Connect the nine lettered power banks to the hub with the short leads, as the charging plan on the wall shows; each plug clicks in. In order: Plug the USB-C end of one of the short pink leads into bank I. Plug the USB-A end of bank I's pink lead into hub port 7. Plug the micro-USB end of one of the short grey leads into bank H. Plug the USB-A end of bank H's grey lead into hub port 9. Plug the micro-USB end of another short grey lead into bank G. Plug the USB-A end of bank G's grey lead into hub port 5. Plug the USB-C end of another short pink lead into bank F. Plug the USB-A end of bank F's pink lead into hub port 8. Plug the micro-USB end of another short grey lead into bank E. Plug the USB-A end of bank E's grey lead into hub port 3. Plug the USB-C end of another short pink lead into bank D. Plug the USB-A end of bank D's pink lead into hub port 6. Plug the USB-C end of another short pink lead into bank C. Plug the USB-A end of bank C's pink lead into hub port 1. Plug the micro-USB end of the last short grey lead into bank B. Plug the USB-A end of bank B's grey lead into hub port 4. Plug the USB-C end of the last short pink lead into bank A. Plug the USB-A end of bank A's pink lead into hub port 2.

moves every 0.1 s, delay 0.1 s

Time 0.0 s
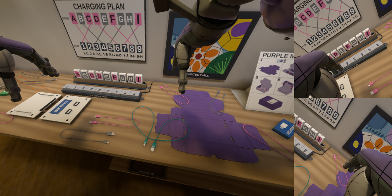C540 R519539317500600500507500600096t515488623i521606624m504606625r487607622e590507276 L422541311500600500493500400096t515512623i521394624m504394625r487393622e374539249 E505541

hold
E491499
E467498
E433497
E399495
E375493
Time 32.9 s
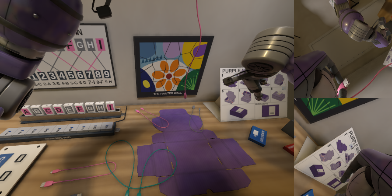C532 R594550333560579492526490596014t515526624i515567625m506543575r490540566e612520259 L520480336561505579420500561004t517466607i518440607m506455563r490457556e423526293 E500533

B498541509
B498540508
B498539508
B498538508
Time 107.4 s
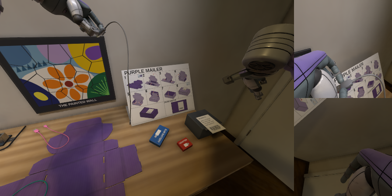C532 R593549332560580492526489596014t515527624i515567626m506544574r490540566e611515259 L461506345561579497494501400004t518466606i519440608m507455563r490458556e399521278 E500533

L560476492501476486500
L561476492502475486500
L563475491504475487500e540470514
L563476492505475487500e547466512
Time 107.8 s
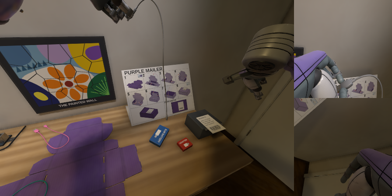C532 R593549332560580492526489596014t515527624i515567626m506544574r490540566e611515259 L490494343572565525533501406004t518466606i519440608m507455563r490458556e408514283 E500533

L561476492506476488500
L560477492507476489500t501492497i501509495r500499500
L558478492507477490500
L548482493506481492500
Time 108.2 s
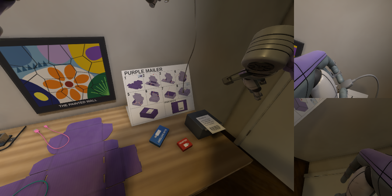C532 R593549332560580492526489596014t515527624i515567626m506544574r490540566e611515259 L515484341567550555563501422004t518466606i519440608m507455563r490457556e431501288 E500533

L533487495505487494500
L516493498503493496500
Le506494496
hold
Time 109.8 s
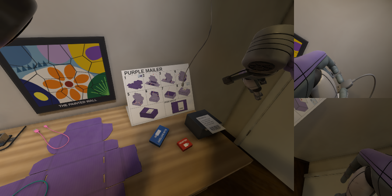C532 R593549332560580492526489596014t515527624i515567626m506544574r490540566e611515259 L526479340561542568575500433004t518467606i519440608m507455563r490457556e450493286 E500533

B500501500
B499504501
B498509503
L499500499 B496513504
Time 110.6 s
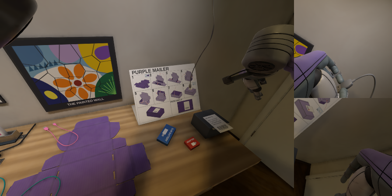C532 R593549332560580492526489596014t515527624i515567626m506544574r490540566e612515259 L526479340561542568575500433004t518467606i519440608m507455563r490457556e451493286 E500533

B492530509
B491532510
B491534511
B490536511
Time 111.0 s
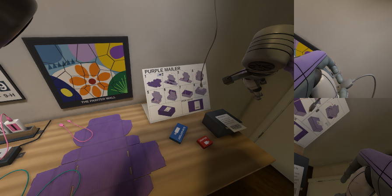C532 R593549332560580492526489596014t515527624i515567626m506544574r490540566e613515259 L526479340561542568575500433004t518467606i519440608m507455563r490457556e452493286 E500533

B490538511
B490539512
B489541513
B489541512
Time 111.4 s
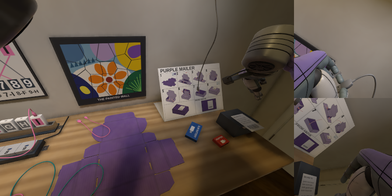C532 R593549332560580492526489596014t515527624i515567626m506544574r490540566e613515259 L526479340561542568575500433004t518467606i519440608m507455563r490457556e452493286 E500533

B488541512
B489540512
B489540513
B490539512
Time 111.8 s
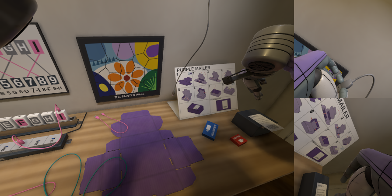C532 R593549332560580492526489596014t515527624i515567626m506544574r490540566e613515259 L526479340561542568575500433004t518467606i519440608m507455563r490457556e452493286 E500533

B490537511
B490536511
B491533510
B492531509
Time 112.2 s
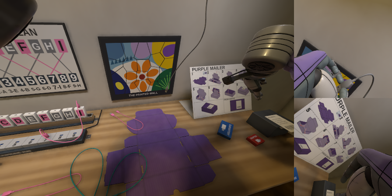C532 R593549332560580492526489596014t515527624i515567626m506544574r490540566e613515259 L526479340561542568575500433004t518467606i519440608m507455563r490457556e452493286 E500533

B492528508
B493525508
B494521507
B495518506
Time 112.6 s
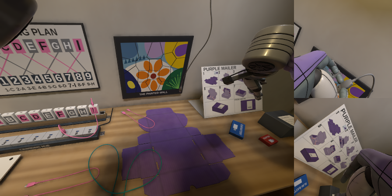C532 R593549332560580492526489596014t515527624i515567626m506544574r490540566e612515259 L526479340561542568575500433004t518467606i519440608m507455563r490457556e451493286 E500533

B496514504
B498510503
B499507502
hold
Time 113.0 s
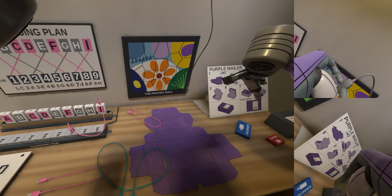C532 R593549332560580492526489596014t515527624i515567626m506544574r490540566e611515259 L526479340561542568575500433004t518467606i519440608m507455563r490457556e450493286 E500533

B499502500
B499505501
B499509503
B499513504
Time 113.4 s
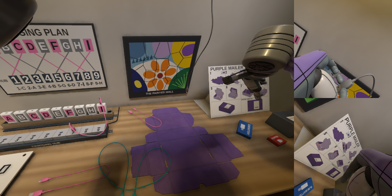C532 R593549332560580492526490596014t515527624i515567626m506544574r490540566e611515259 L526479340561542568575500433004t518467606i519440608m507455563r490457556e450493286 E500533

B499517505
Lt501493498i501509494 B498521505
B498524506
B497526507
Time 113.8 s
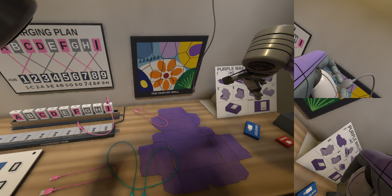C532 R593549332560580492526490596014t515527624i515567626m506544574r490540566e610515258 L526479340561542568575500433004t518467606i519440608m507455563r490457556e449493285 E500533

B497529508
B497532509
B497535510
B497537510
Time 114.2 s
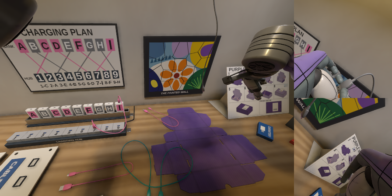C532 R593549332560580492526489596014t515527624i515567626m506544574r490540566e612515258 L526479340561542568575500433004t519467607i518441607m507455563r490457556e452493286 E500533

B497539510
B496539510
B496540511
B496540511
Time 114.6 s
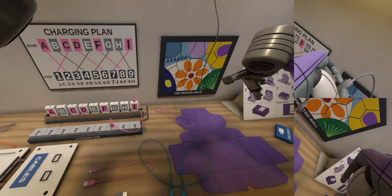C532 R593549332560580492526489596014t515527624i515567626m506544574r490540566e613515258 L526479340561542568575500433004t519467607i518441607m507455563r490457556e452493286 E500533

B496541512
B496541511
B496541511
B496539511
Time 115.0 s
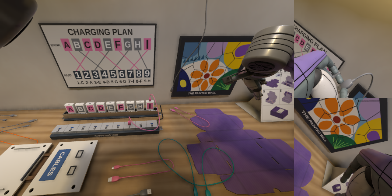C532 R593549332560580492526489596014t515527624i515567626m506544574r490540566e613515258 L526479340561542568575500433004t519467607i518441607m507455563r490457556e452493286 E500533

B496538511
B497537510
B497534509
B497532509
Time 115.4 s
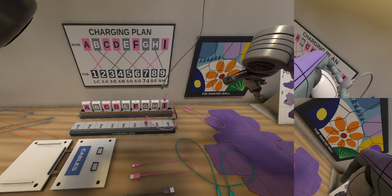C532 R593549332560580492526489596014t515527624i515567626m506544574r490540566e613515258 L526479340561542568575500433004t519467607i518441607m507455563r490457556e452493286 E500533

Lt500492497 B497530508
B498527507
B498524506
B498520506
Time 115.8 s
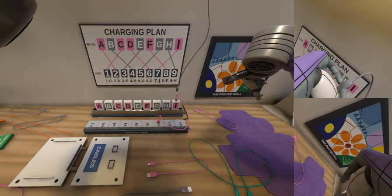C532 R593549332560580492526489596014t515527624i515567626m506544574r490540566e611515259 L526479340561542568575500433004t519467607i518441607m507455563r490457556e450493286 E500533

B498516505
B499513504
B499510502
B500506501
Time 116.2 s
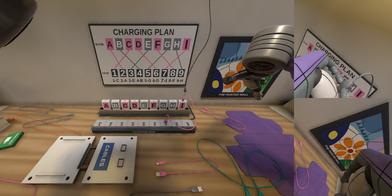C532 R593549332560580492526489596014t515527624i515567626m506544574r490540566e611515259 L526479340561542568575500433004t519467607i518441607m507455563r490457556e450493286 E500533

hold
hold
hold
hold
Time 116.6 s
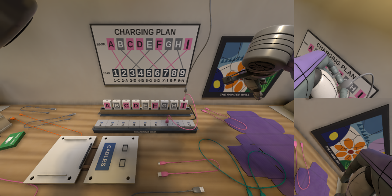C532 R593549332560580492526489596014t515527624i515567626m506544574r490540566e610515259 L526479340561542568575500433004t519467607i518441607m507455563r490457556e450493285 E500533

hold
hold
hold
hold
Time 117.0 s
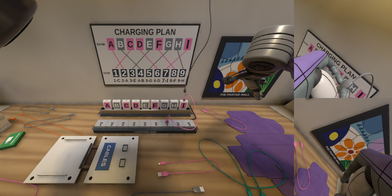C532 R593549332560580492526489596014t515527624i515567626m506544574r490540566e611515259 L526479340561542568575500433004t519467607i518441607m507455563r490457556e450493286 E500533

hold
hold
hold
hold
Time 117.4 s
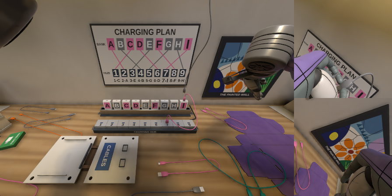C532 R593549332560580492526489596014t515527624i515567626m506544574r490540566e611515259 L526479340561542568575500433004t519467607i518441607m507455563r490457556e450493286 E500533

hold
hold
hold
hold
